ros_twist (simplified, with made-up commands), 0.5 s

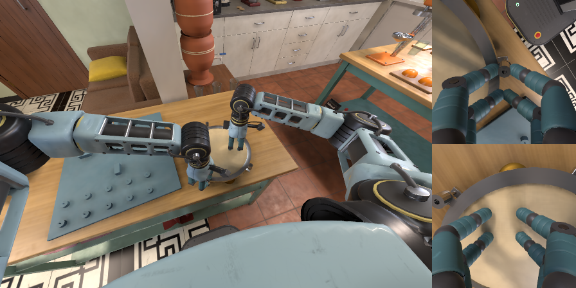R 432 -204 59, 0 0 -100, -92 40 0, 29, tips 19 -23 131, 19 23 131, -19 24 131, -19 -23 131. L 322 -38 64, 0 0 -100, -75 66 0, 9, tips 19 13 130, 19 -13 131, -19 -6 128, -19 5 128. Base. Head -18 54. Camera 121 -23 547, 55 -18 -81, -30 -95 0

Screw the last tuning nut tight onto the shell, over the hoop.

right_twist: {linear: {x: 0.000, y: 0.000, z: 0.000}, angular: {x: 0.00, y: 0.00, z: 0.00}}
right_gripper: {position: 0.030}
right_thumb: {thumb_x: 0.000, thumb_y: 0.000, thumb_z: 0.000}
right_index: {index_x: 0.000, index_y: 0.000, index_z: 0.000}
right_middle: {middle_x: 0.000, middle_y: -0.003, middle_z: -0.001}
right_ring: {ring_x: 0.000, ring_y: 0.000, ring_z: 0.000}
left_twist: {linear: {x: 0.007, y: -0.018, z: 0.000}, angular: {x: 0.00, y: 0.00, z: -1.03}}
left_gripper: {position: 0.000}
left_thumb: {thumb_x: -0.002, thumb_y: 0.002, thumb_z: 0.001}
left_index: {index_x: 0.000, index_y: -0.003, index_z: 0.000}
left_middle: {middle_x: 0.000, middle_y: -0.002, middle_z: 0.001}
left_ring: {ring_x: 0.000, ring_y: 0.006, ring_z: 0.002}
cmd_vel: {linear: {x: 0.000, y: 0.000}, angular: {z: 0.000}}
head: {pan: 0.00, tilt: 0.00}
